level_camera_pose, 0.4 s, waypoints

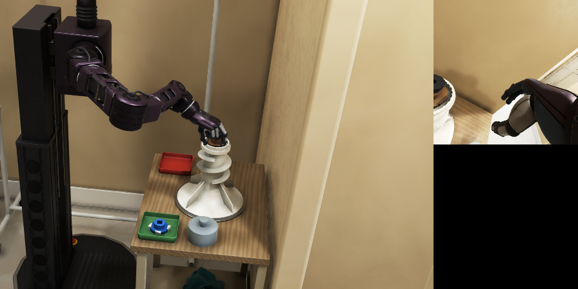R 75 892 1573, 24 97 -5, 94 -24 -24, 42, tips 13 12 105, 20 67 105, 6 67 106, -8 34 56, -18 33 50. Base. Camera 1208, 5 50 87, 100 -10 0
R519723643524597495594476476042t500500500i500500500m500500500r500500500l500500500 B500500500

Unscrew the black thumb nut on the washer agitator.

R520717656515599492582483446048t500497500i499503500m500503500
